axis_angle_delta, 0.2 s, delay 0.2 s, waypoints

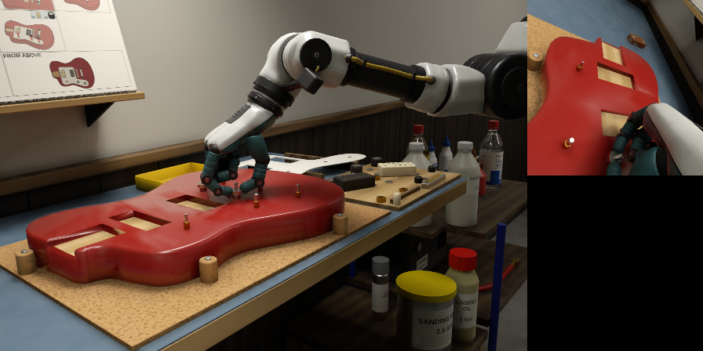R 625 -227 52, 0 0 -100, 100 10 0, 4, tips 17 34 107, 19 60 108, 7 45 69, -10 41 63, -22 41 56. Base. Camera 736 479 258, -21 -95 -24, -97 22 -4

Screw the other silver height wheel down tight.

position: 0.1 0.1 -0.1; rotation: 0.37 -0.48 0.79 0.1; gripper: 0.9; thumb: 0.2 -0.4 0.0; index: -0.2 0.5 0.0; middle: 0.0 0.0 -0.1; ring: 0.0 0.0 0.0; little: 0.0 0.0 0.0
base: 0.1 0.0 0.0
